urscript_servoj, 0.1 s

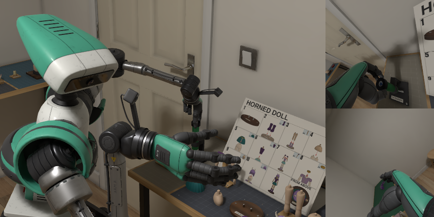R joints 47 34 31 136 22 -96 96, 453 -441 542, 97 24 -3, 24 -97 -5, 96, tips 15 -12 123, 21 106 124, 4 106 125, -13 107 122, -28 104 102. L joints 119 76 -114 109 58 -97 111, 483 447 169, 0 0 -100, -19 -98 0, 30, tips 16 -22 124, 24 -67 125, 6 -68 125, -10 -40 63, -21 -39 57. Torso joints 205. Base. Camera 319 -1278 1003, 2 91 -41, 100 -2 0
servoj([0.8236, 0.5959, 0.5494, 2.3684, 0.3877, -1.6701, 1.6802]) # right
rq_move(0) # right
set_thumb([0.015, -0.012, 0.123]) # right
set_index([0.021, 0.106, 0.124]) # right
set_middle([0.004, 0.106, 0.125]) # right
set_ring([-0.013, 0.107, 0.122]) # right
set_little([-0.028, 0.104, 0.102]) # right
servoj([2.0792, 1.3184, -1.9929, 1.9047, 1.0162, -1.6946, 1.9413]) # left
rq_move(175) # left
set_thumb([0.016, -0.022, 0.124]) # left
set_index([0.024, -0.067, 0.125]) # left
set_middle([0.006, -0.068, 0.125]) # left
set_ring([-0.010, -0.040, 0.063]) # left
set_little([-0.021, -0.039, 0.057]) # left
set_torso([0.205])
set_base([0.000, 0.000, 0.0000])

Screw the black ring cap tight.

servoj([2.0821, 1.5064, -1.9657, 2.0249, 0.9218, -1.4269, 1.4860]) # left
rq_move(214) # left
set_thumb([0.016, -0.039, 0.120]) # left
set_index([0.023, -0.057, 0.124]) # left
set_middle([0.006, -0.060, 0.123]) # left
set_ring([-0.010, -0.041, 0.061]) # left
set_little([-0.020, -0.039, 0.055]) # left
set_base([0.000, 0.000, -0.0001])
